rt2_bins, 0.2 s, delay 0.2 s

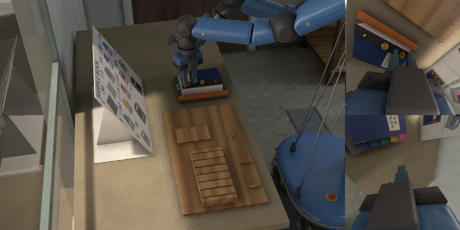R 603 -168 109, 64 6 -76, 77 0 64, 0. L 666 9 75, 0 0 -100, 94 34 0, 25. Base. Camera 877 1413 1109, -8 -76 -64, -99 14 -5

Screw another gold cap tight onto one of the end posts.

0 128 128 128 128 128 128 255 128 128 128 128 128 156 255 128 128 128
